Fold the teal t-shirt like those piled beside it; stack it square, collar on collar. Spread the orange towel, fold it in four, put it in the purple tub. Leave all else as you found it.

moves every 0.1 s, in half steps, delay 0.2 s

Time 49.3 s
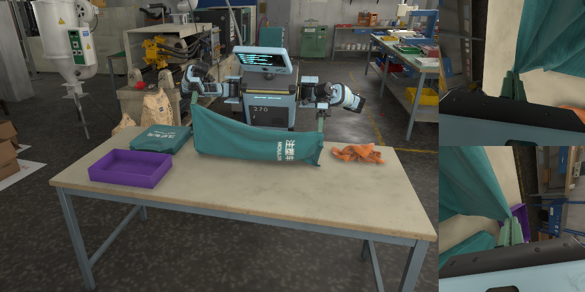C525 R463624630481573434480431430002e448626726 L615649587483578440522562575002e681636661

R490542465508500498500 L490542465502500498500
R490540467506500498500 L492542466
R492540468506500498500 L490538467502500500500
R492538470506500498500 L492538470502498500500
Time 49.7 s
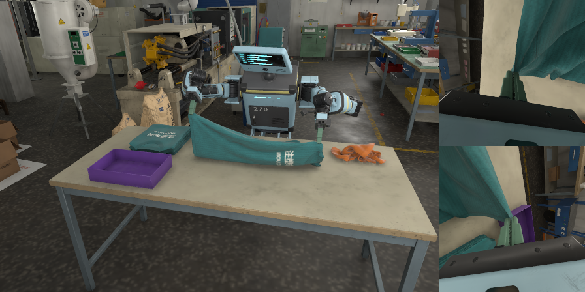C525 R461633622482577439479436426002e451628720 L613659579484580442522560576002e676639659

R491536472506500498500 L491536474e480504491
R491532476506500498500 L493532476502500498500
R497518486 L495516486
hold
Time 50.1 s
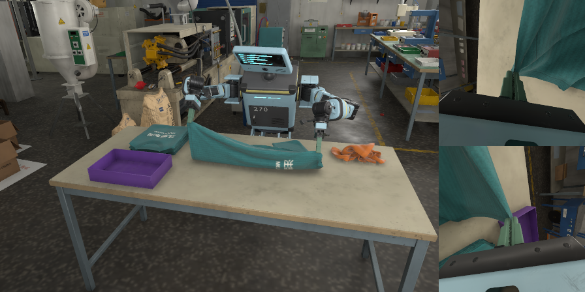C525 R459643615484581443478441423002e455630716 L611668572484581443522559578002e672641657

hold
hold
hold
hold
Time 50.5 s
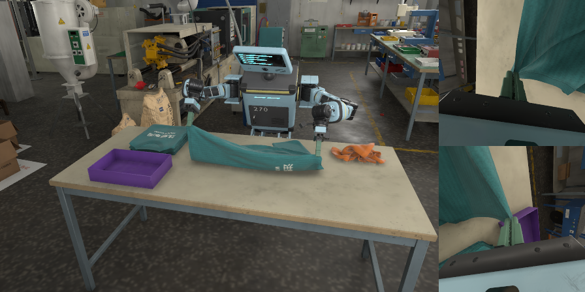C525 R459643615484581443478441422002e455631715 L611669571484581443522559578002e671641657

hold
hold
hold
hold
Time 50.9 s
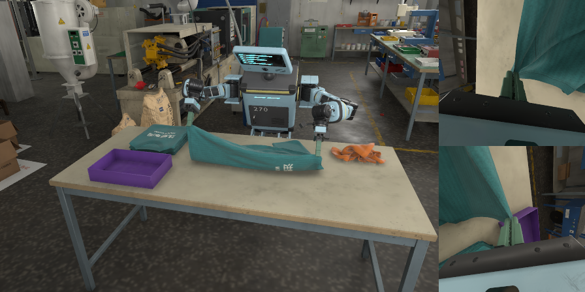C525 R459643615484581443478441422002e455631715 L611669571484581443522559578002e671641657

hold
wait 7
R495506486 L499510488
R491512474498500502500 L495520478500500502500
R490518465496500502500 L491526474
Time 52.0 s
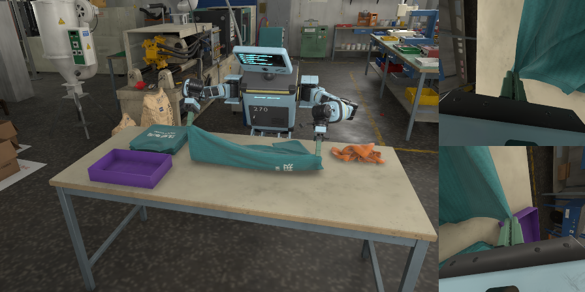C525 R458643614484581443478441423002e456631715 L611669571484581443522559578002e670642656

R490520463494500502500 L491526472
R488520463494500502500 L493526472498500500500
R488522461494500502500 L493528472
R488524459492502502500 L491528472
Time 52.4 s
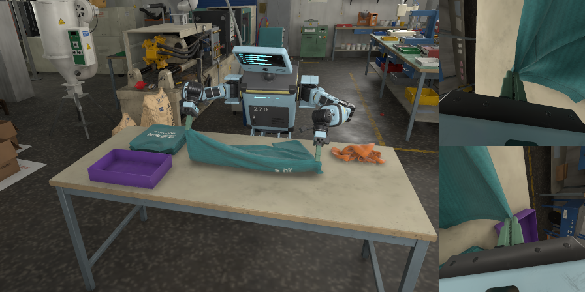C525 R456647607483579441479438424002e459632711 L609674565484581443522559578002e665644655

R488526459492502504500e517504483 L493530472
R488530459492500504500 L491530472498500500500
R488530457492500502500 L493530472
R486536451492500502500 L493532472498500502500
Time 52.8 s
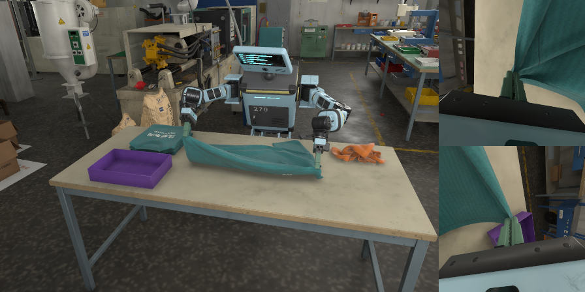C525 R453653597481574436480433428002e463634706 L607682558483580442522560577002e659646653

R487538449490500503500 L491532472
R490538455490500503500 L493530476
R492536468492500504500 L495526480498498500500
R497532490502500500500 L499520488
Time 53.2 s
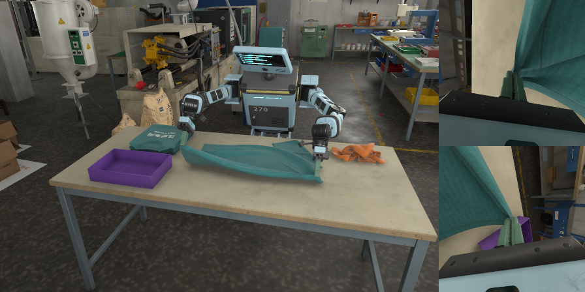C525 R451661587480570432481429432002e472637700 L606688553483579442522561577002e651649652

R503526512512500497500 L498516494498500500500
R508524534518500495500 L500512496
R512526547522500493500 L500510498
R510528549524500493500 L500506498
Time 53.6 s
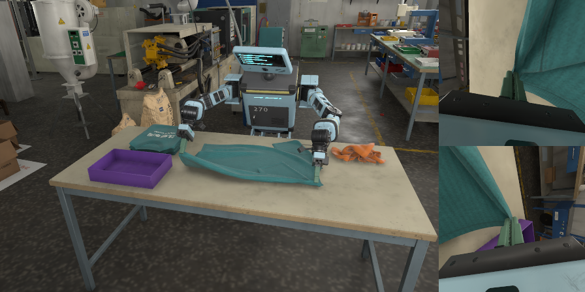C525 R451667587481573434480432430002e473639699 L605692551483579441521562576002e648650652

R512526545522500493500 L500506498
R514528541520500493500
R512530539520500493500 L500504500
R510530537520500495500
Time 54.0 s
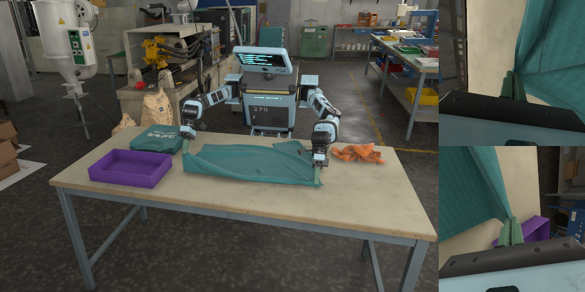C525 R453673597485584447477445419002e468640702 L605693550483579441521562576002e648651652

R510530535518500495500
R510528533516500495500 L500502500
R509524528514500495500
R505514516
